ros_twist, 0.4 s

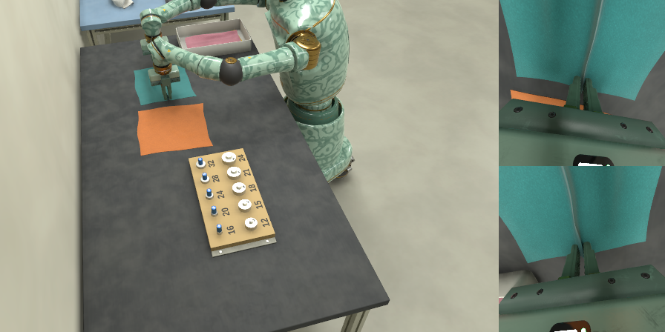R 699 -52 14, 0 1 -100, 99 11 0, 9. L 674 169 14, 0 0 -100, -99 -11 0, 8. Base. Camera 619 1614 1078, -13 -68 -72, -98 18 0

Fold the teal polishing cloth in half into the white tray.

right_twist: {linear: {x: -0.002, y: 0.000, z: -0.001}, angular: {x: -0.02, y: -0.01, z: 0.00}}
right_gripper: {position: 0.006}
left_twist: {linear: {x: 0.001, y: 0.000, z: 0.001}, angular: {x: 0.00, y: 0.00, z: 0.00}}
left_gripper: {position: 0.005}
cmd_vel: {linear: {x: 0.000, y: 0.000}, angular: {z: 0.000}}
